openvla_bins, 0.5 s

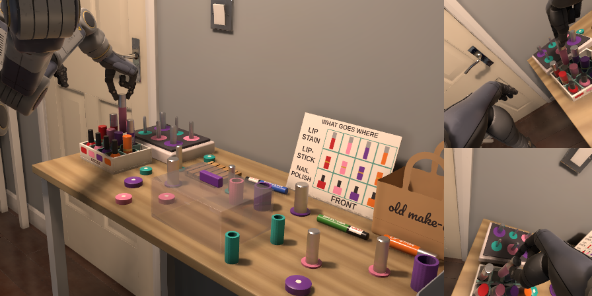R -277 -146 1484, -9 88 47, 90 -14 42, 8, tips 15 32 124, 15 64 125, 7 45 63, -10 42 56, -22 42 51. L -499 -176 1520, -2 94 33, -70 22 -68, 96, tips 15 12 123, 21 -106 124, 4 -106 125, -13 -107 122, -28 -104 102. Base. Camera 539, 2 -94 -33

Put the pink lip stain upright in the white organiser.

127 145 136 128 128 128 0 128 128 128 128 128 128 128 128 128 128 128 128 128 128 128 128 128 128 128 128 128 255 128 128 128 128 128 128 128 128 128 128 128 128 128 128 128 128 128 128
